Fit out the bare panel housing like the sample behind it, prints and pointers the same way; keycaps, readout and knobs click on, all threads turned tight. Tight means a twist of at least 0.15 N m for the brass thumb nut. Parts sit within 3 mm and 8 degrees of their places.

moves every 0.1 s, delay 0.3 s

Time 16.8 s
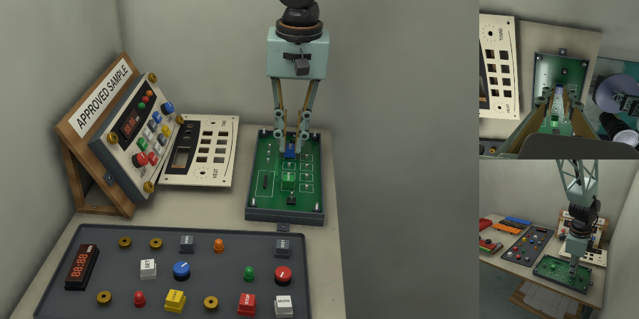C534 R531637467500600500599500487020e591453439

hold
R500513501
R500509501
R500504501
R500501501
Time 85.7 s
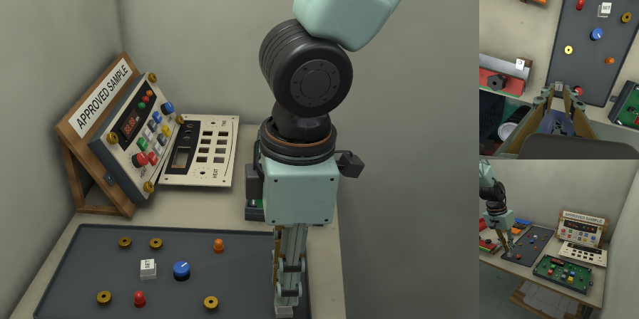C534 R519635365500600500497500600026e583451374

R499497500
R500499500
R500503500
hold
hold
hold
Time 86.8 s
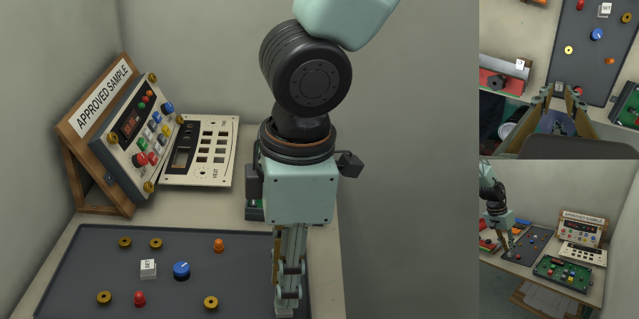C534 R519635365500600500497500600033e583451375

R500507500
R500504500
hold
hold
R500500500
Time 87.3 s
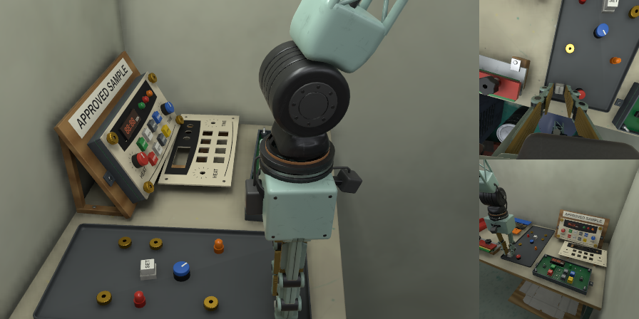C534 R519641365500600500497500600033e579455374

hold
R500500500500500500478
hold
hold
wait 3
R500499500
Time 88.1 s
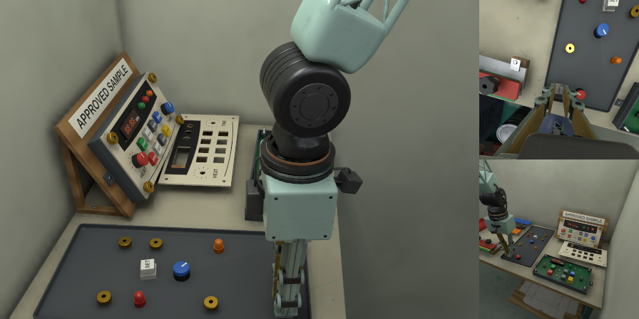C534 R519641365500600500497500600021e579455374

R500491500
R500481501500499500500
R501469508500491500500
R502465518500483500500
R504473536500477499500
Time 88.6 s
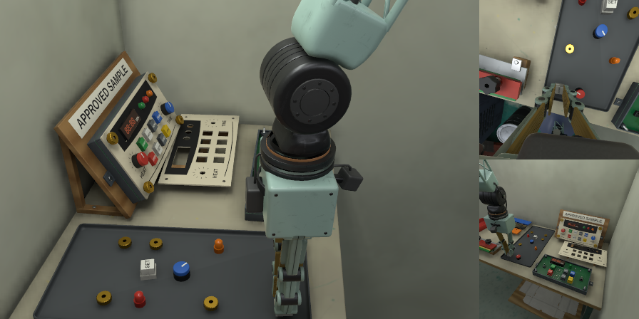C534 R519638365500600500497500600020e580454374

R505489552500474499500
R505499561501473499500
R506500562501473500500
R506500561502473500500
R506501562502473500500
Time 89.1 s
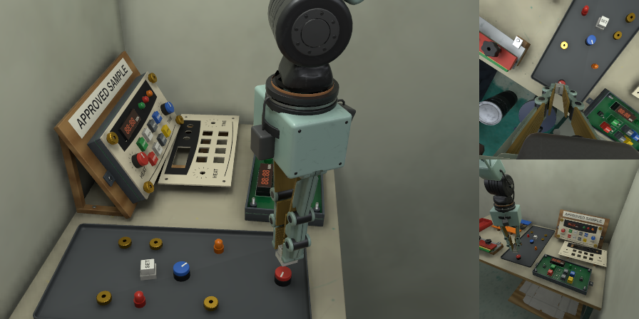C534 R521627382500600499461501592020e589445384

R506500562502473500500
R506500562503473500500
R506501561503473500500
R506501560503473500500
R506502557502475500500
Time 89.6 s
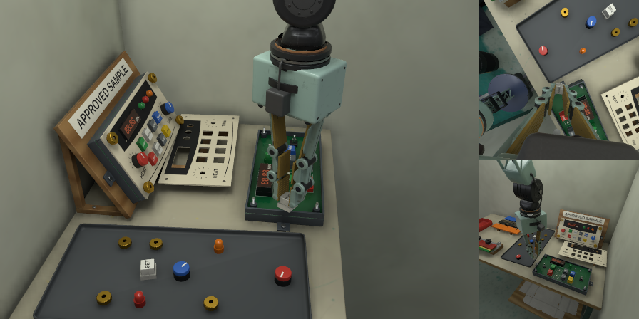C534 R525626414499600498421501562020e591444404

R505503551502478500500
R503510540503483500500
R502515527503488500500
R501516514502494500500
R501511506
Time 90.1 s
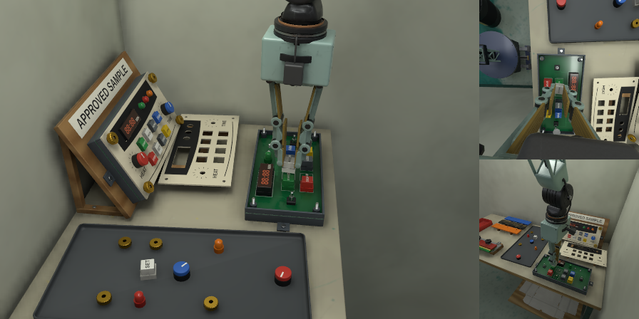C534 R528627443499600498402500521020e593446422

R500505501501500500500
R500502499
hold
hold
R500504500
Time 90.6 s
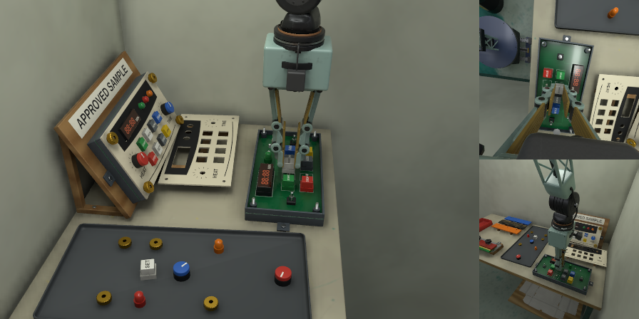C534 R529633448500600500401500513020e590450427

R501507500
R500509500
R500508500
R500510500
R500514500
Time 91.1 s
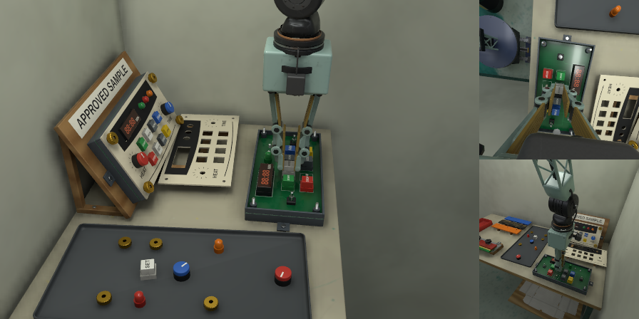C534 R529635448500600500401500513020e589450427

R500514500
R500512499
R500513499
R500512499
R500508499
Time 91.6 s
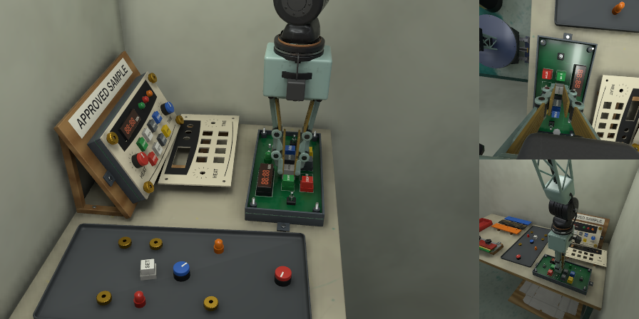C534 R529637449500600500401500513020e587452428

R500503499
R500500499
R500498499
hold
hold
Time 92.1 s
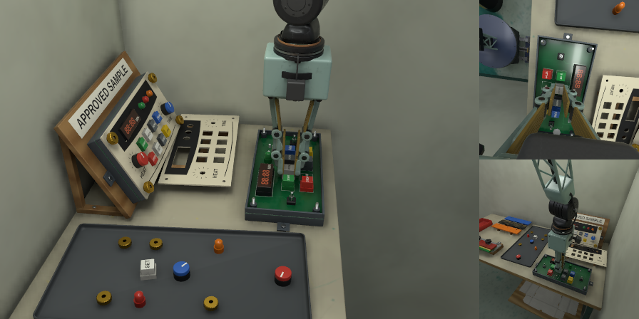C534 R529637449500600500401500513020e587452428

R500497499500500500510
R500497499500500500505
hold
hold
hold
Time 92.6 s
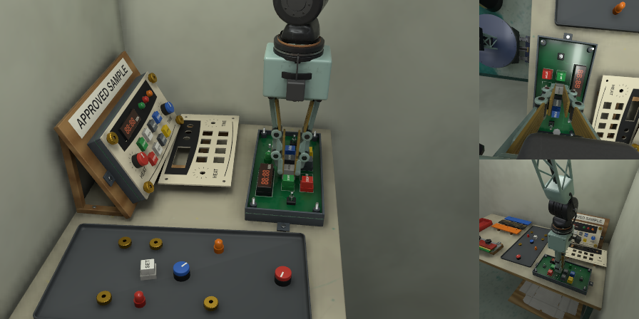C534 R529637448500600500401500513026e587452427

hold
R498496499
R496488497
R489483489500504500500
R479485478500512500500
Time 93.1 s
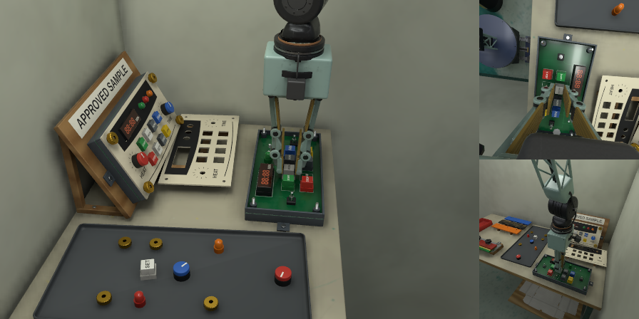C534 R529636448500600500401500513026e588452427

R468491467500519499500
R461497460500523500500
R458500457500524500500
R458501457499525501500
R458500457499525501500
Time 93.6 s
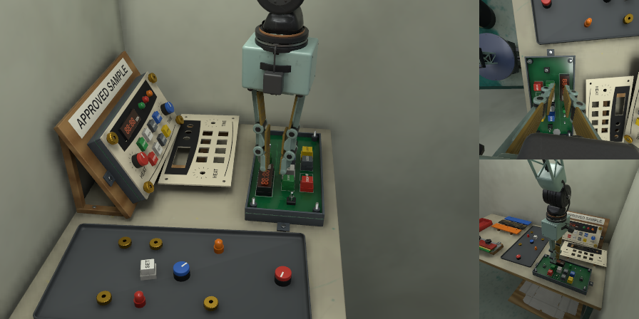C534 R518630438500600500406500533026e587450420

R458500457499525501500
R457500457499525502500
R458501458499525502500
R458501457499525502500
R458501457499525502500
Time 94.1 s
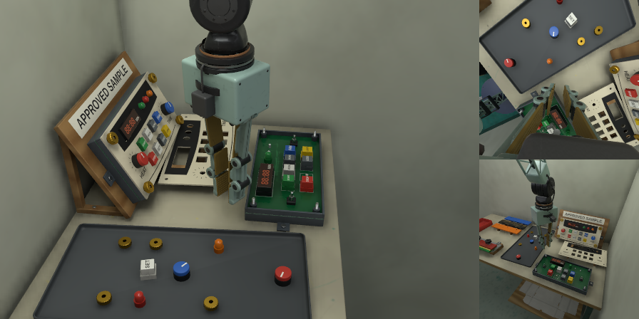C534 R496630415502600501430501572026e576458406

R460501459499524502500
R463501463499522502500
R469505468499519502500
R476509476499513502500
R484512485499508502500
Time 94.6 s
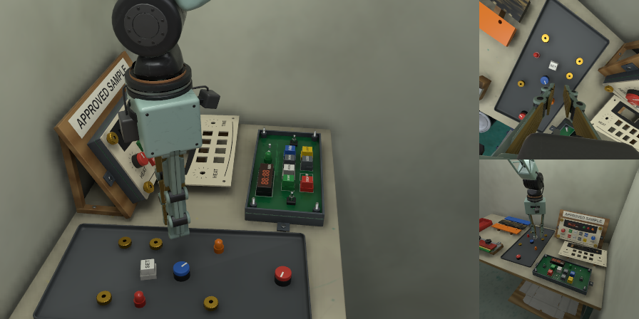C534 R474630394502600501469500595026e565469393

R492511493
R498508498
hold
hold
hold
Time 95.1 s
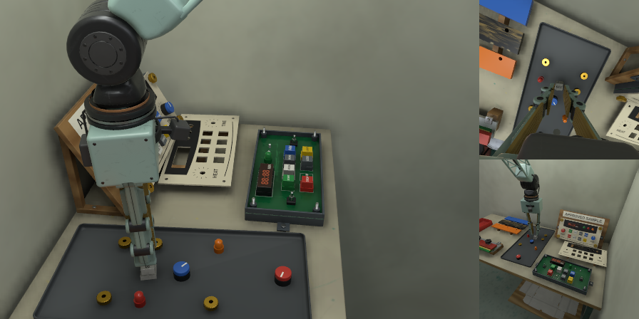C534 R464634384501600501487499599026e557478386

R500500500
R500504500500500500508
R500510500
R500515500
R501514500
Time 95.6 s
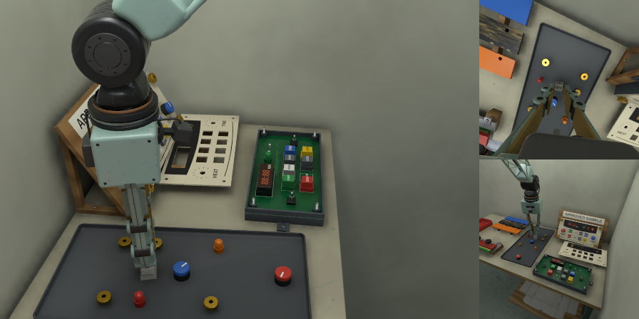C534 R464635384500600500486500599026e558478387

R501509500
R500505500
hold
R500501500
hold
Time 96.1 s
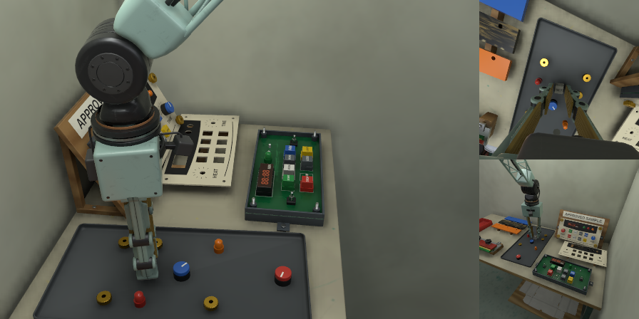C534 R464641384500600500486500599034e556481387

hold
R500500500500500500477
hold
hold
hold
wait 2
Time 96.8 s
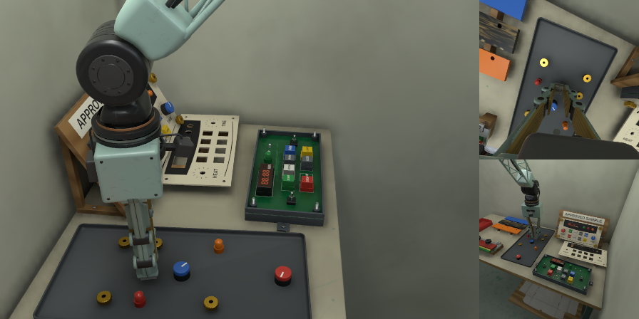C534 R464641384500600500486500599021e555481387

R500498500
R500491500
R501481500
R506469505500501500500
R513464512500503500500
R527473524500504499500
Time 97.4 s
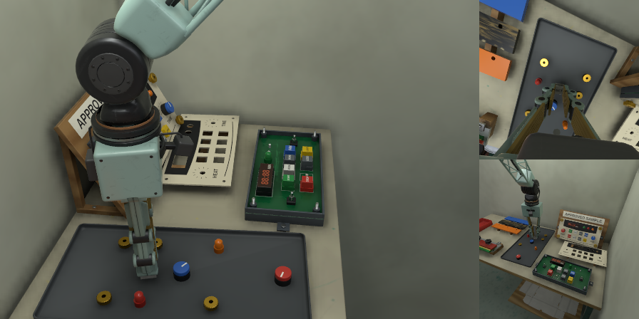C534 R464640384500600500486500599020e556480387

R539488534500504499500
R545498540500504499500
R547499541500505498500
R546500541500505498500
R546501541500505498500
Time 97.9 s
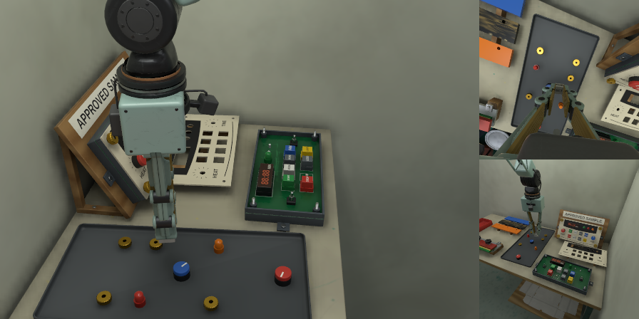C534 R475627393499600500491500600020e567466392

R545500541501504498500
R545500540501504497500
R545500540501505497500
R546500541501505498500
R546500541501505498500
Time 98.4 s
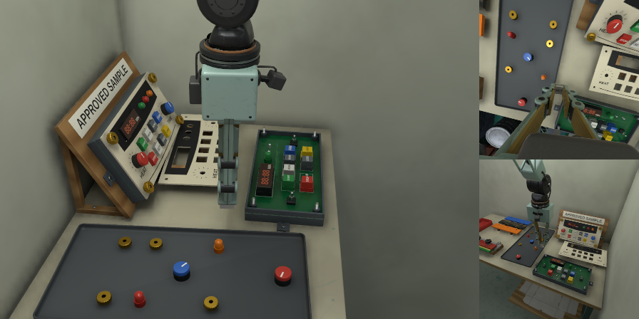C534 R500626414498600499500501600020e580454405

R546500540501504498500
R542502537501504498500
R537504533501504498500
R528509526501503498500
R520515518502502498500
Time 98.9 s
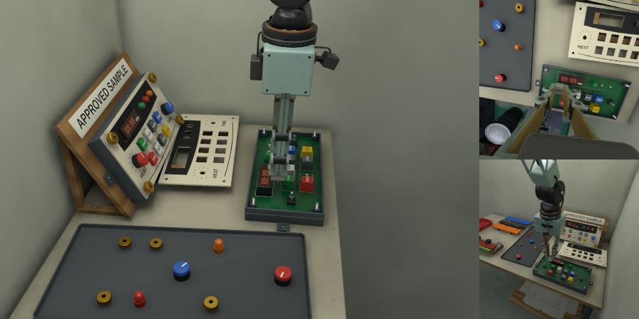C534 R524626435498600499508501600020e592446418

R511516510
R503512504
hold
R499502500500500500500
R500500499
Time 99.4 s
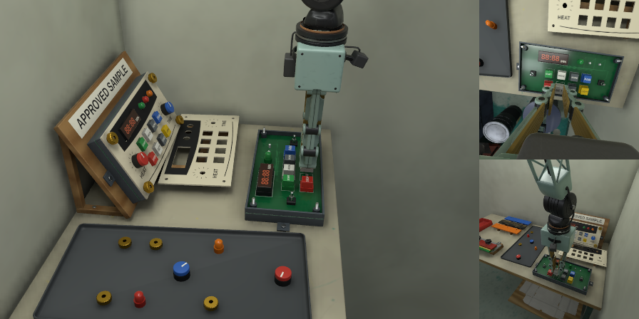C534 R538632447499600499513501599020e595445426

hold
hold
hold
R500504500
R501507500
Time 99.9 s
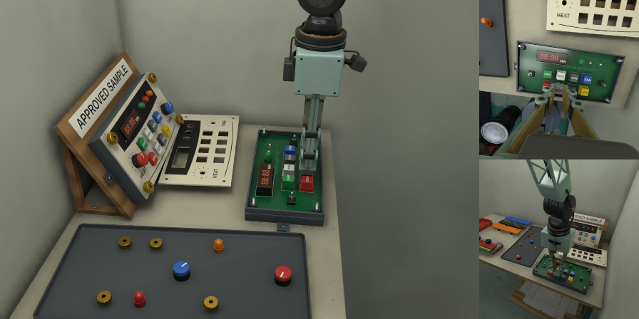C534 R538633447500600500513500599020e594446426

R501509501
R500508500
R500509500
R500510500
R500511500
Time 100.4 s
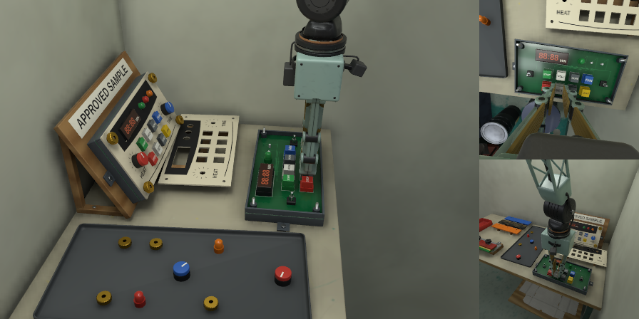C534 R538636447500600500513500599020e592448427

R499513500
R500514500
R499513500
R500508500
R500504500
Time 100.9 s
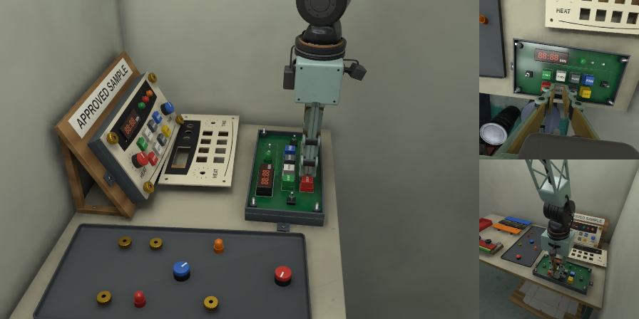C534 R538637447500600500513500599020e591449427

R500501500
R499499500
R499498500
hold
hold
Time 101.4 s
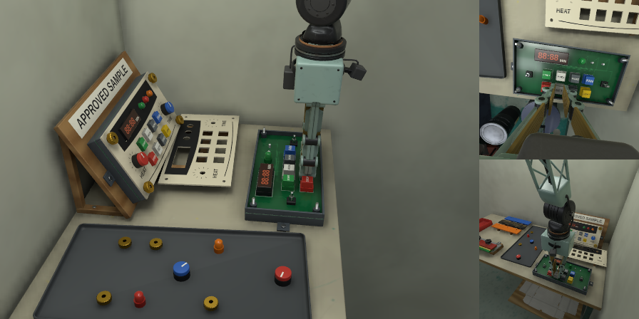C534 R538637447500600500513500599020e591449427

R499498500500500500510
R499498500500500500505
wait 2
R499495499
R497487496
R489483487500505500500
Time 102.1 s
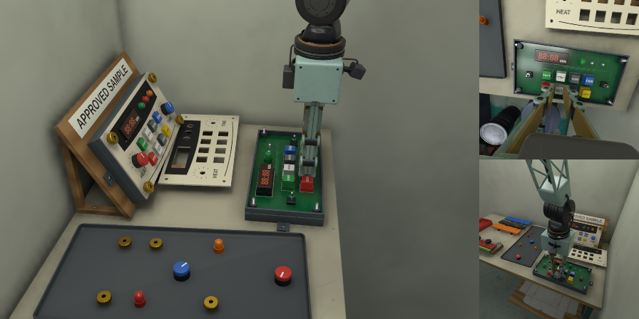C534 R538636447500600500513500599026e592448427

R477486475500513500500
R466492464500520500500
R460497457500524500500
R458500455499526500500
R457501454499526501500
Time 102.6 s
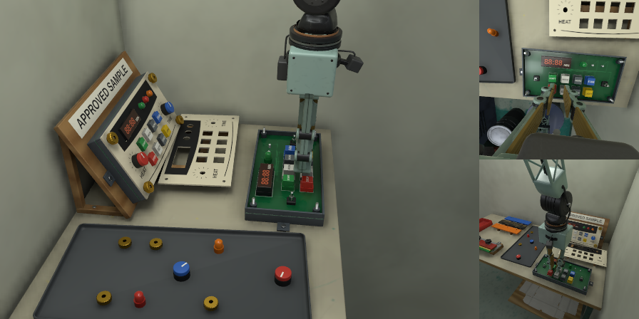C534 R533631442500600500522500598026e593446422

R458500454499526501500
R458501454499526501500
R457501455499526502500
R457501455499526502500
R457500454498526502500
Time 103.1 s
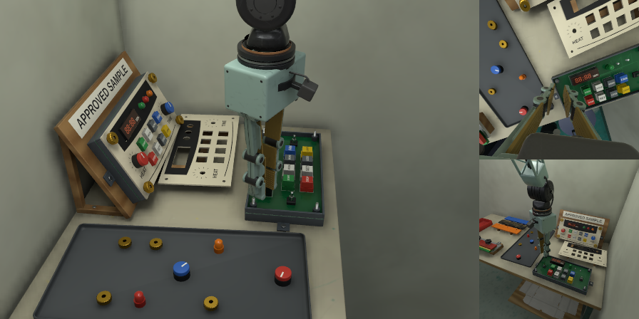C534 R511630419501600501564498577026e582452407

R457501454498526502500
R457500454499526502500
R457501454499526502500
R459502456499525502500
R462502460499524502500
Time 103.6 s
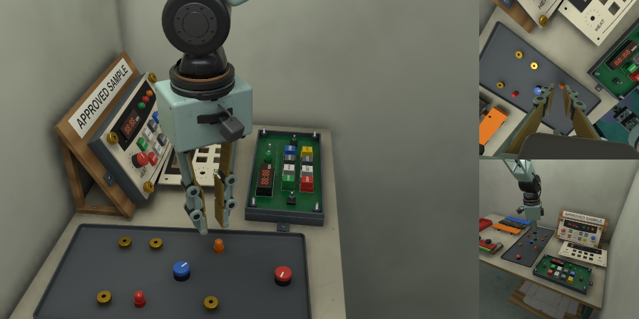C534 R488630395502600501592498538026e571462393

R467505466499520503500
R474511474499515503500
R484514484499509502500
R492513493
R497508499
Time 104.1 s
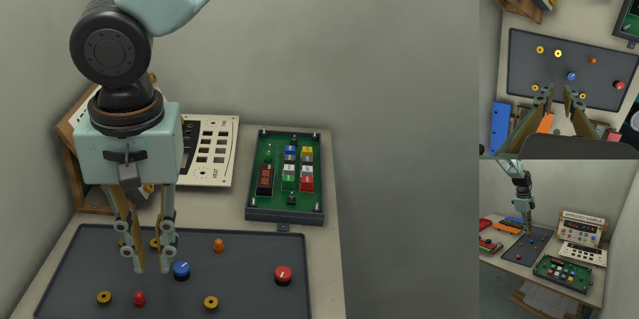C534 R467630373502600501600498495026e560475380

hold
R500501501
R501500500499500501500
hold
R500501500
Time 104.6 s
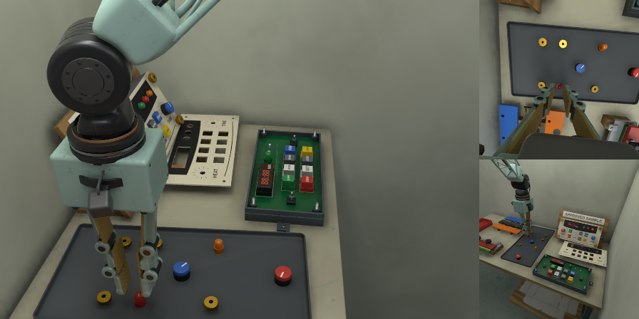C534 R463635369501600501599499487026e556480377

R500504500
R501511500
R501515500
R500514500
R500509500
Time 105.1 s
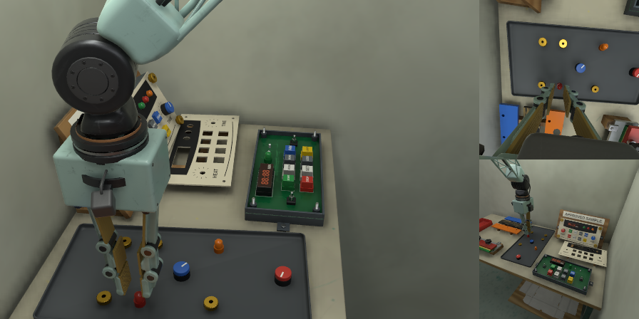C534 R463636369500600500599500487026e557480378

R500504500
R500502500
hold
hold
R500500500500500500474
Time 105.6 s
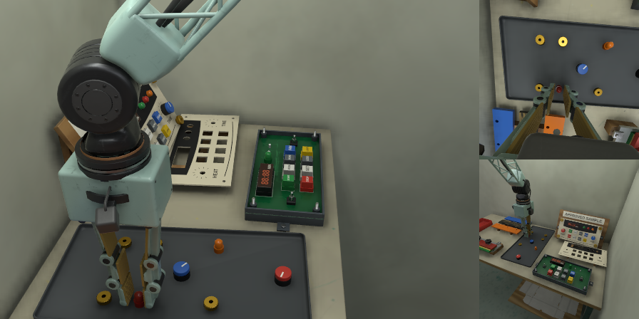C534 R463642369500600500599500487026e555483377

hold
hold
hold
hold
hold
R500495500
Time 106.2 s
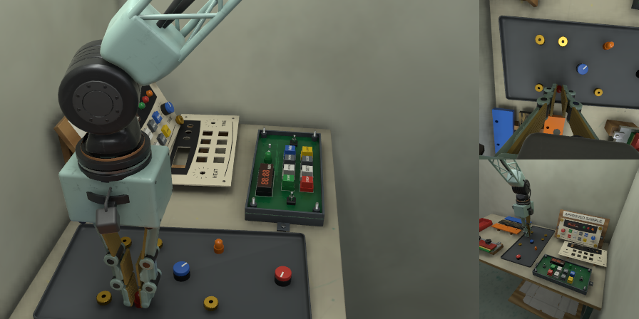C534 R463642369500600500599500487013e555483378

R500485500
R502473505
R507464513
R515468526
R523481541
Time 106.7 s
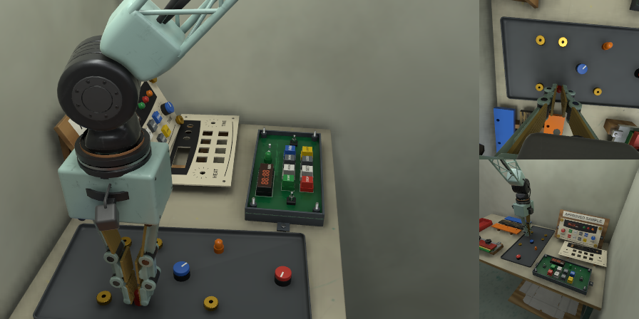C534 R463639369500600500599500487012e556482378

R527495552
R530500556
R530500557
R530500556
R530500556
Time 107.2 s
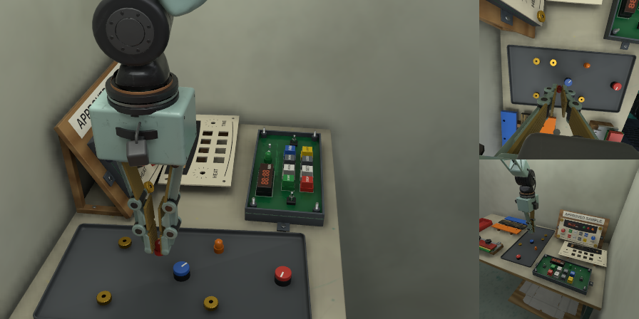C534 R472627385499600499599501487012e565468387

R530501556
R530501556
R530501555
R530500556
R530500556
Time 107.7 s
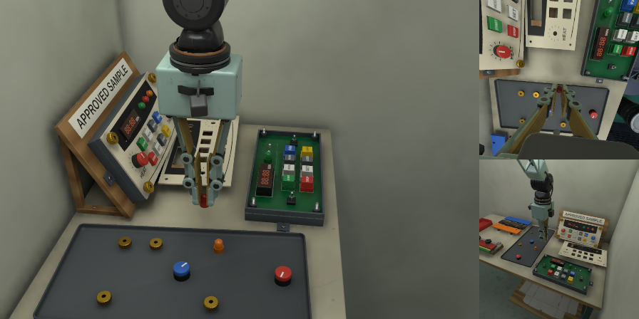C534 R488627414499600499599501487012e574460405

R530501556
R530500556
R529500554
R527501551
R523506543
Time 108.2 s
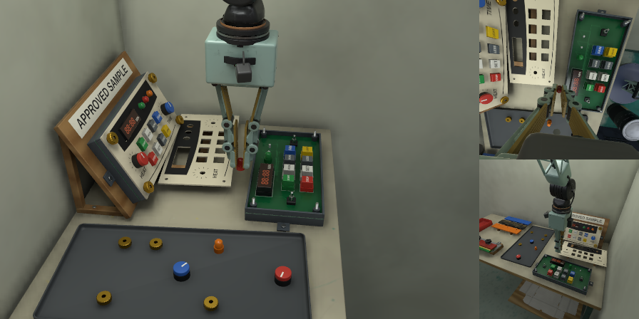C534 R505627443499600499599501487012e582455422

R517512532
R510515520
R504514509
R501509503
hold
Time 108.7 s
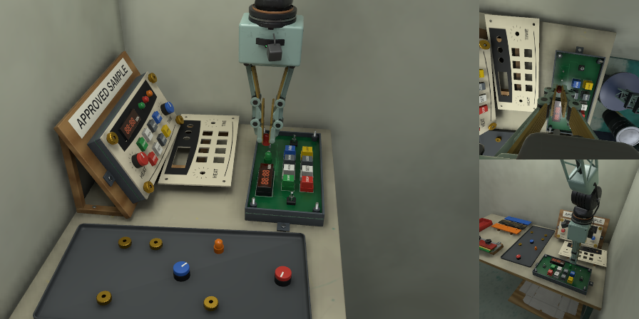C534 R519629467499600498599501487012e588454437

R500501500
hold
hold
R500504500
R501508500
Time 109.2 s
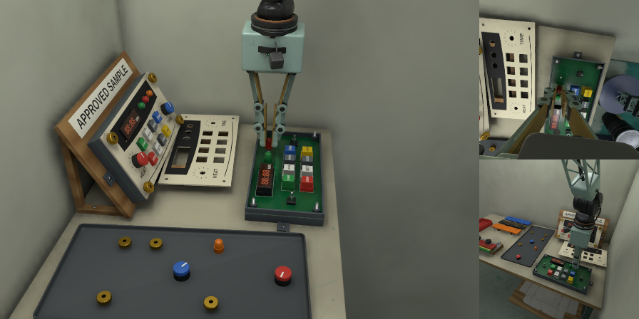C534 R520633470500600500599500487012e587457438

R501510500
R500508500
R500506500
R500505500
hold
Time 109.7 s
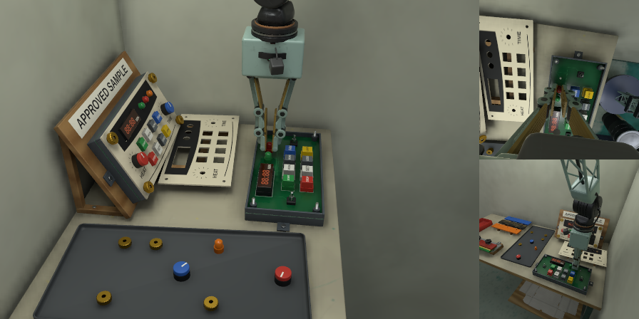C534 R520637469500600500599500487012e585458439

hold
R500501500500500500514
hold
hold
hold
R500498500
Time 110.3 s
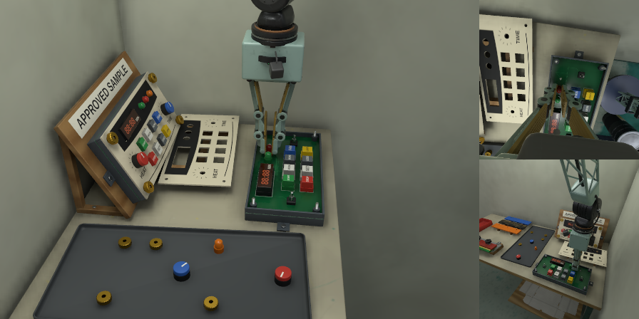C534 R520638469500600500599500487012e584459440

R499491499
R498483495
R494479481
R488482466
R483490452
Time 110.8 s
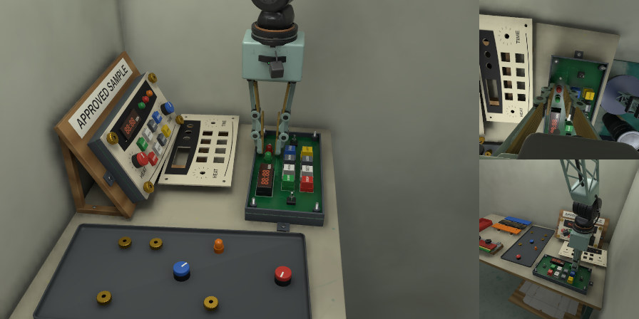C534 R520637469500600500599500487026e585459439

R481497446
R480501444
R480501444
R480500443
R480500443
